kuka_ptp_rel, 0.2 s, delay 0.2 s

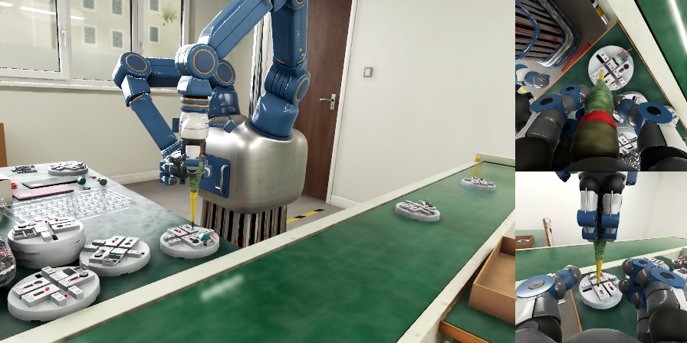R joints 5 85 20 111 -52 -63 56, 424 204 133, 46 89 0, 89 -46 -1, 48, tips 0 -36 116, 15 34 117, -15 34 117. L joints 16 33 4 104 147 -43 64, 469 288 178, 0 0 -100, 61 80 0, 16, tips 0 23 114, 17 -21 117, -16 -11 116. Torso joints 191. Camera 929 907 360, -71 -66 -24, -69 72 8

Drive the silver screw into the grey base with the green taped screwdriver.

R: GRIP(48.2)
L: PTP_REL {A1 -0.01, A2 0.08, A3 -0.02, A4 0.00, A5 -0.03, A6 0.07, A7 0.05}
L: GRIP(0.8)
L: SET_thumb({thumb_x 0.0, thumb_y -5.6, thumb_z -4.6})
L: SET_index({index_x 0.0, index_y 4.4, index_z -3.5})
L: SET_middle({middle_x 1.0, middle_y 4.7, middle_z -2.3})
